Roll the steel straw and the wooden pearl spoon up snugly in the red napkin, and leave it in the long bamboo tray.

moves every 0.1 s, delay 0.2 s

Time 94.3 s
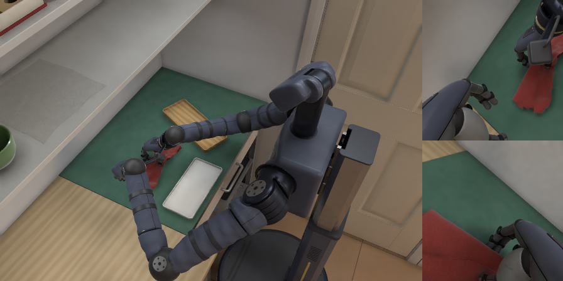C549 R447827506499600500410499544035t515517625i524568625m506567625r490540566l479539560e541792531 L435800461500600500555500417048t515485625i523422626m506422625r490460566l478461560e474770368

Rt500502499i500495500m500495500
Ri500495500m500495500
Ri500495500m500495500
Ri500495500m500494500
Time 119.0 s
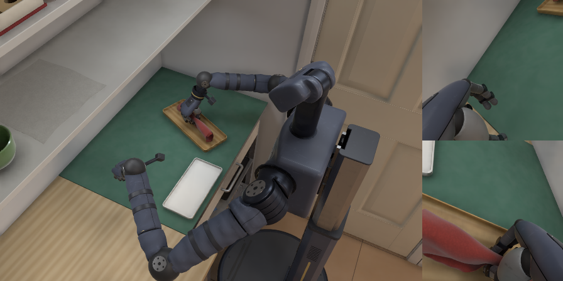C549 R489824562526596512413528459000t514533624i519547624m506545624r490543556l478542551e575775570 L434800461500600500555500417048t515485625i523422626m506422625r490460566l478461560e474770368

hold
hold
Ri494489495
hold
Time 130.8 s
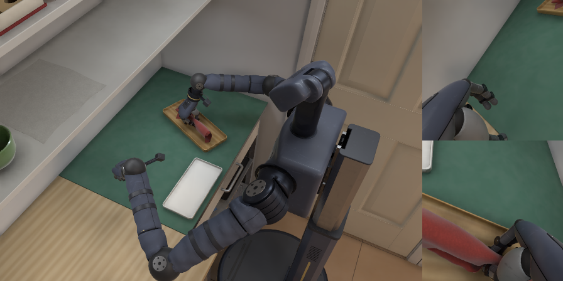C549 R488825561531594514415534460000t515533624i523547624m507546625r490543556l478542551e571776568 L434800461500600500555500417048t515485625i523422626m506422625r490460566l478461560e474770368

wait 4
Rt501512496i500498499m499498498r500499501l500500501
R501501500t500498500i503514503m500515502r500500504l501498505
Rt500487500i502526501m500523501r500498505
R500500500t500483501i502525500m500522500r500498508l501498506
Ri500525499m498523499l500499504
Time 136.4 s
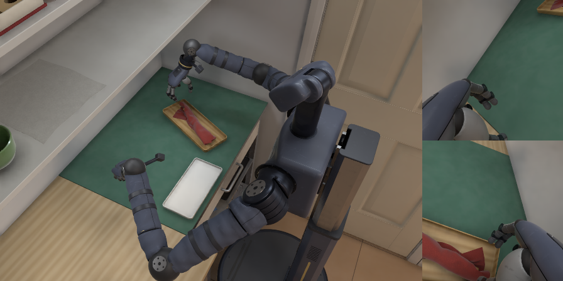C549 R476795574522597510412524459069t515505624i524589626m506589625r490540566l479539559e560763570 L434800461500600500555500417048t515485625i523422626m506422625r490460566l478461560e474770368

R501516505
R501516505
R501516505
R501516504
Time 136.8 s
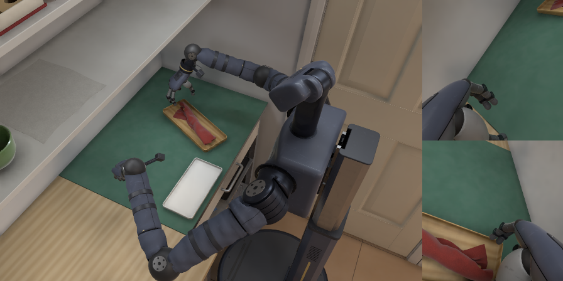C549 R476802576521597510412523459076t515501624i524592626m506592625r490540566l479539559e562766570 L434800461500600500555500417048t515485625i523422626m506422625r490460566l478461560e474770368

R501516504e503503500
R501514504
R501512504499500501500
R501508502
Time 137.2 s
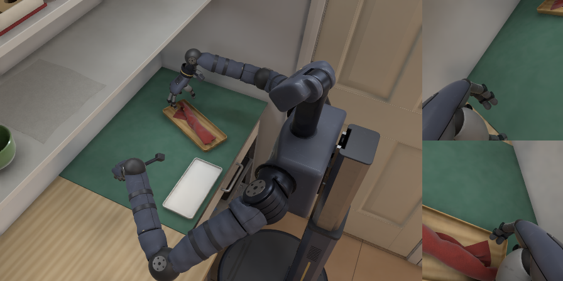C549 R477809578521597510412524459076t515501624i524592626m506592625r490540566l479539559e563768569 L434800461500600500555500417048t515485625i523422626m506422625r490460566l478461560e474770368

hold
R500500500
R500500500
hold
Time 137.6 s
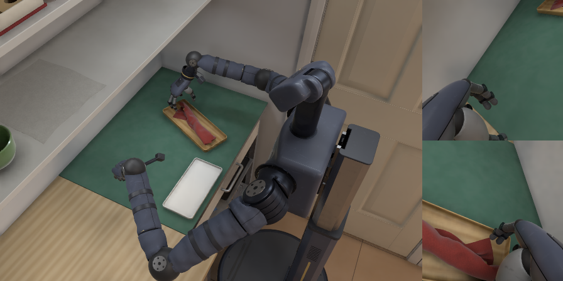C549 R477812579520597509412522459076t515501624i524592626m506592625r490540566l479539559e563768569 L434800461500600500555500417048t515485625i523422626m506422625r490460566l478461560e474770368

R501503499500503502500
R502507498499508505500
R504511497497512508500
R504513496497514509500
R503512497498512508500
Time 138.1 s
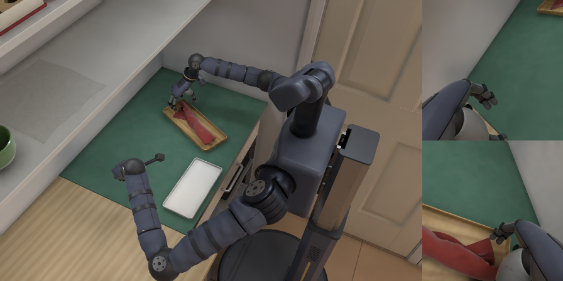C549 R477815578514599505406515468076t515501624i524592626m506592625r490540566l479539559e569772570 L434800461500600500555500417048t515485625i523422626m506422625r490460566l478461560e474770368

R502510498498508506500
R501509498
R501508499500501501500
R500507500
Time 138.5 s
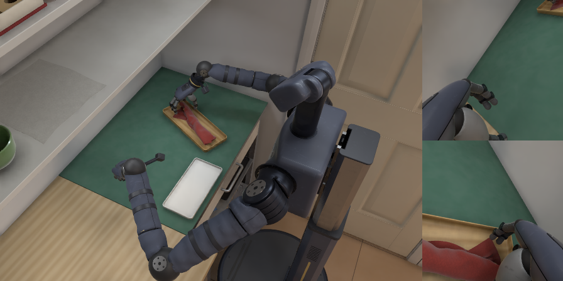C549 R478820577506600501402506480076t515501624i524592626m506592625r490540566l479539559e576776570 L434800461500600500555500417048t515485625i523422626m506422625r490460566l478461560e474770368

R500506500
R500507500
R500507500
R500507500
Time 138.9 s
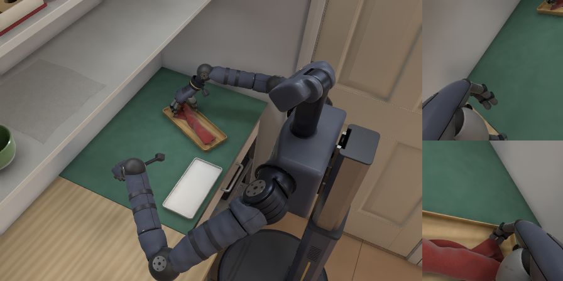C549 R478823577506600502402506481076t515501624i524592626m506592625r490540566l479539559e576777569 L434800461500600500555500417048t515485625i523422626m506422625r490460566l478461560e474770368

R500506500
R500504499
R500501499
hold
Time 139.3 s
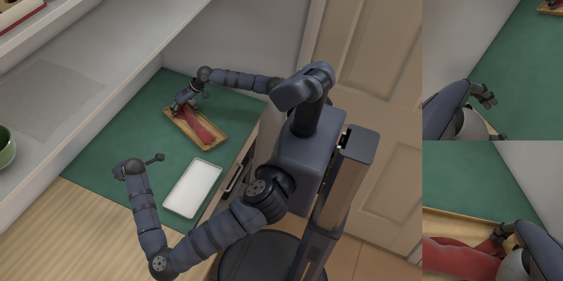C549 R478825577506600502402506481076t515501624i524592626m506592625r490540566l479539559e576778568 L434800461500600500555500417048t515485625i523422626m506422625r490460566l478461560e474770368

hold
Rt500509501i500493500m500492501
Rt500512500i500489499m500489500
Rt500507500i500495500m500493500
Rt500504500
Rt500509499i500497500m500496499r500500497l501500497
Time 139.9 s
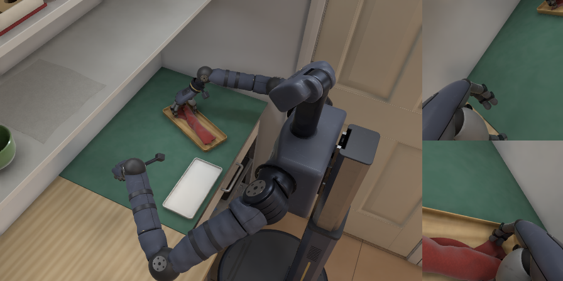C549 R478825577505600502402506481059t515510625i524584625m506584625r490540566l479539559e576778568 L434800461500600500555500417048t515485625i523422626m506422625r490460566l478461560e474770368

Rm500496500
Rt500508499i500495500m500496500r500500497
Rt500505500i500495500m500496500r500500497l501500498
Rt500502500l500500498
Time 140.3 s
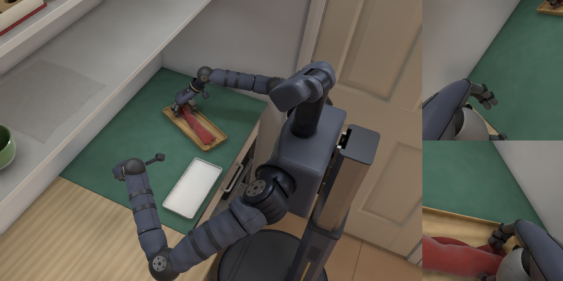C549 R478825577506600502402506481048t515518624i524582625m506580625r490540563l479539557e576778568 L434800461500600500555500417048t515485625i523422626m506422625r490460566l478461560e474770368

Rm500497500r500500497l500500498
Ri500498500r500501499l500501499
Rt500499500l500501500
Rr500501501l500500501
Rr500500502l500500502
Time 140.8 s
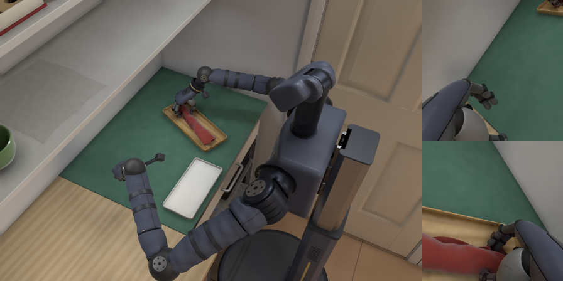C549 R478825577506600502402506481041t515521624i524577625m506576625r490540560l479540554e576778568 L434800461500600500555500417048t515485625i523422626m506422625r490460566l478461560e474770368

Rr500500502l500499502
Rr500500502l500500502
Rr500500502
Rt500503500i500498500m500498500
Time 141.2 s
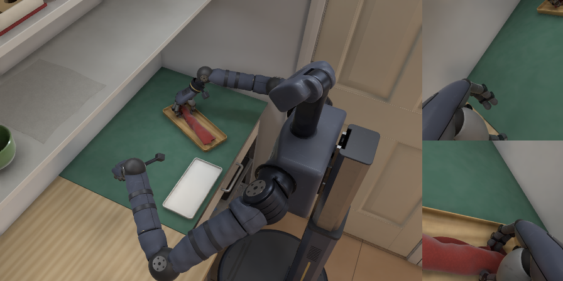C549 R478825577506600502402506481041t515520624i524577625m506575625r490541563l478540557e576778568 L434800461500600500555500417048t515485625i523422626m506422625r490460566l478461560e474770368

Rt500507500i499496500m500496500r500501498l501500499
R500501500r500500497l501501498
Rt500507499i500496499m500496499
Ri500497500m500497500r500500497l500500498
Rt500501500l500500498
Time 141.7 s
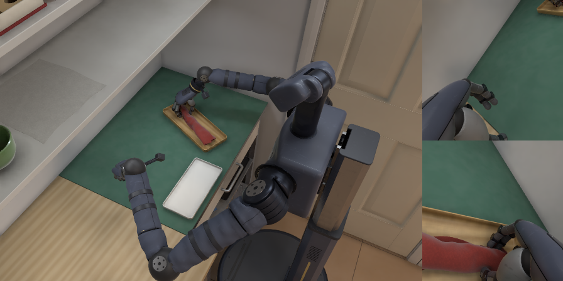C549 R478825577506600502402506481031t515526624i523573625m506571624r490541561l479541555e576778568 L434800461500600500555500417048t515485625i523422626m506422625r490460566l478461560e474770368

Rt500499500
Rr499501500l501500500
Rt500499500r499500502l500500502
Rr500500503l500499502
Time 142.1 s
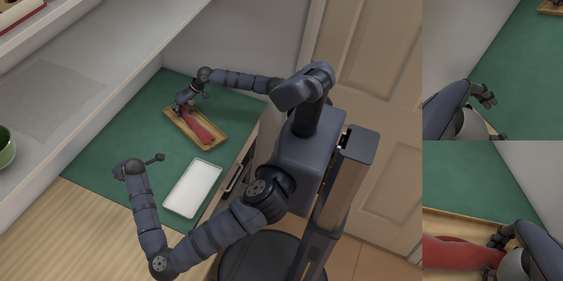C549 R478826577506600502402506481029t515526623i523571625m506569625r490541559l479541554e576778568 L434800461500600500555500417048t515485625i523422626m506422625r490460566l478461560e474770368

Rt500499501l500499502
Rr500500502l501499502
Rm500501500r500500502
hold
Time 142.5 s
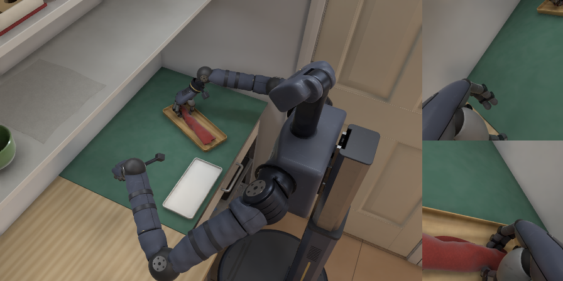C549 R478826577506600502402506481030t515525624i523571625m506569625r490541562l479539556e576778568 L434800461500600500555500417048t515485625i523422626m506422625r490460566l478461560e474770368

Rm500500501l500500501
Rr500500501
Rm500499500l500500501
hold
hold
